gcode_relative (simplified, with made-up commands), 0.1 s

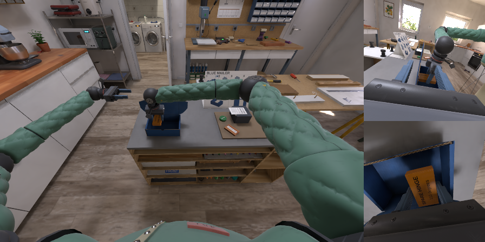R 746 151 846, 13 -1 -99, 3 100 0, 55. L 812 323 1008, -4 -100 0, -100 4 0, 56. Base. Camera 145 2 1429, 70 -2 -71, -3 -100 0

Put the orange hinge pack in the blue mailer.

T1 G91 G1 X0.7 Y1.0 Z-19.4 A0.0 B0.0 C0.0 S49.0
T2 G91 G1 X0.5 Y0.4 Z-0.5
